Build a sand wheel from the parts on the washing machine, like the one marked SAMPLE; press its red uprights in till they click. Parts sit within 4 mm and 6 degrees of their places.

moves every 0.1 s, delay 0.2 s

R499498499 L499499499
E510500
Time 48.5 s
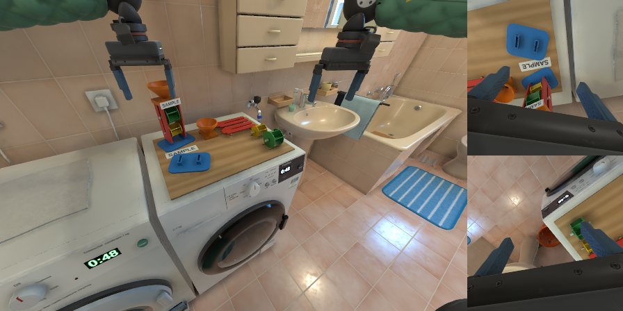C538 R572540369500600500400500490110e672505295 L442536363500600500400500490110e337501296 E494537

E535500
E566500
E588500
E590500
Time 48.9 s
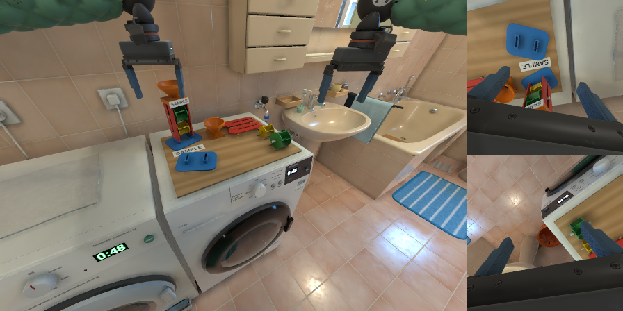C538 R589539360500600500400500502110e679505274 L458536369500600500400500502110e346501315 E501537

E569500
hold
hold
hold
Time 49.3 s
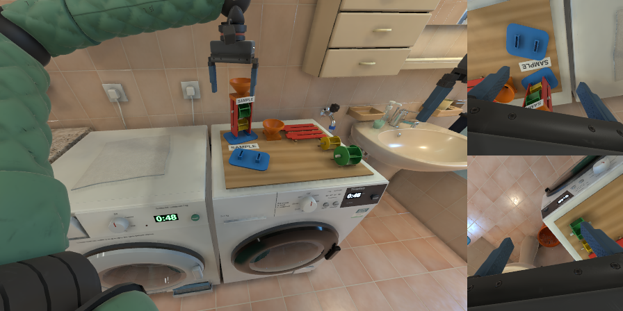C538 R625539325500600500406500534110e684505215 L505536375500600500406500534110e381501360 E520537

hold
hold
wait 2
L504503501501496500497
L511507504502491501491
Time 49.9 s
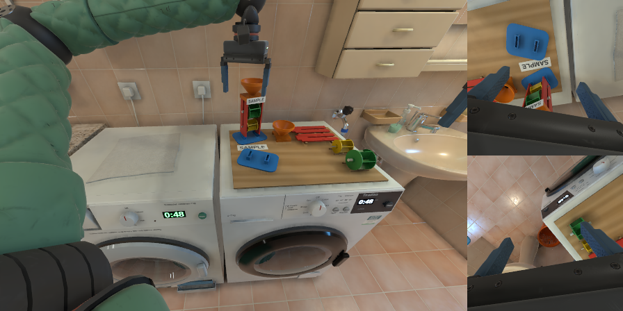C538 R627539323500600500407500536110e683505211 L508536375500600500407500536110e384501362 E521537

R499499499 L518511507504487503500
L521513509505484503494
L523514509505483503500e531490509
L523514509505483503495e533490509
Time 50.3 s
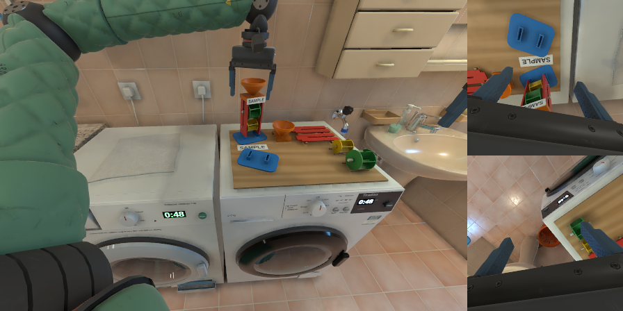C538 R627540323500600500407500536110e683505211 L515541378496600504402496518095e392499365 E521537

L523514508505482503500e535491509
L522514509505483503494e535493509
L523514509505483503500e537494509
L523514509505483503494e537495508
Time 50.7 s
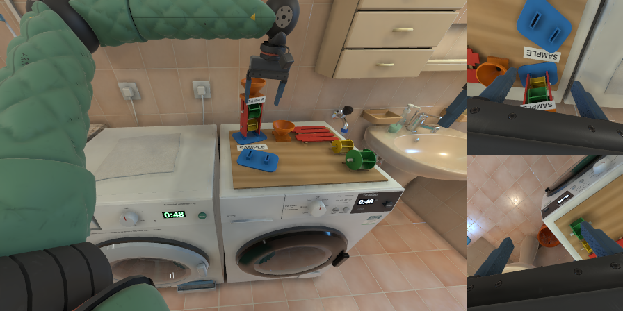C538 R627540322500600500407500536110e683505211 L525548382489599509401490491084e405494368 E521537

L522515508505483503500e538496507
L522514508505483503495e538497507
L522514508505483503500e539498507
L523514508505482502494e541499506
